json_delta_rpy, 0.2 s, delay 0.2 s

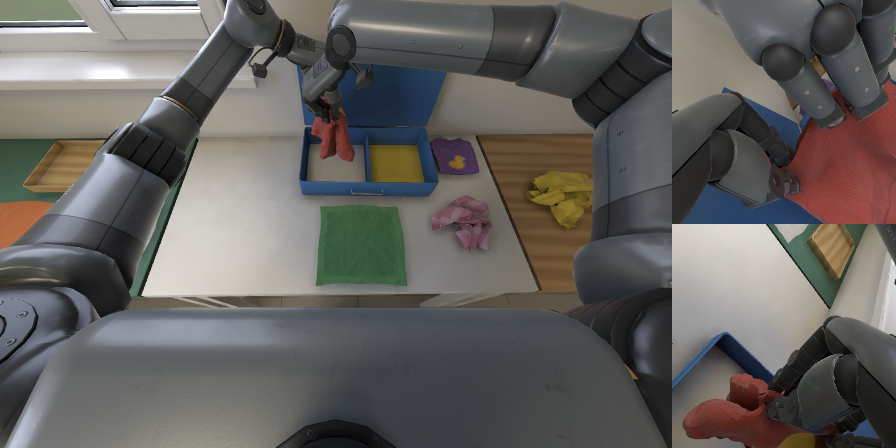R 593 16 261, 24 -23 -94, 4 97 -23, 2, tips 15 33 125, 24 52 125, 6 52 125, -13 51 123. L 694 22 261, 25 -23 -94, 4 97 -22, 2, tips 16 -35 124, 24 -53 126, 6 -54 126, -13 -47 121. Base. Head 0 63. Camera 114 0 625, 45 0 -89, 0 -100 0

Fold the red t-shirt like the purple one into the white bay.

{"right": {"position": {"x": 0.5, "y": -30.7, "z": -1.3}, "rotation": {"roll": -2.7, "pitch": -0.1, "yaw": -0.8}, "grip": 0.00}, "left": {"position": {"x": 0.6, "y": -30.4, "z": -1.7}, "rotation": {"roll": -2.6, "pitch": 0.0, "yaw": -0.4}, "grip": 0.00}}
